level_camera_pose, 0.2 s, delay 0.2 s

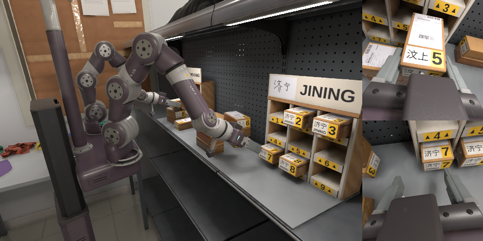R 226 336 688, 74 59 32, 44 -8 -89, 78. L -52 287 1199, 83 38 41, 46 -5 -88, 73. Base. Camera 423, -2 31 95, 100 6 0
R556584422574559532544492411078 L487572550583538541546495412073 B500500500

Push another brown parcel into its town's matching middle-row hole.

R549562441577556531559458431078 L482572564583541539542500409069
